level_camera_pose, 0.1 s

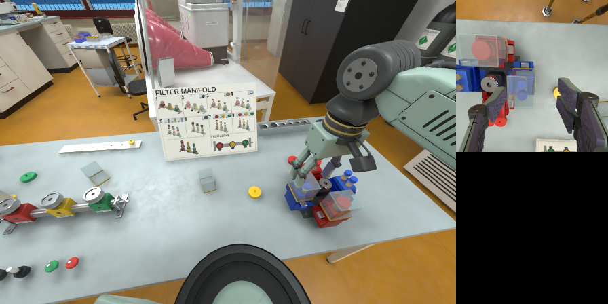R 209 330 240, 1 100 0, -98 1 -18, 69. Base. Head 11 46. Camera 548, 0 72 70, 100 0 0
R552582310501600500402501482069 B500500500 E500500

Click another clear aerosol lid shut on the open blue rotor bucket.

R540586315500600500402500479069
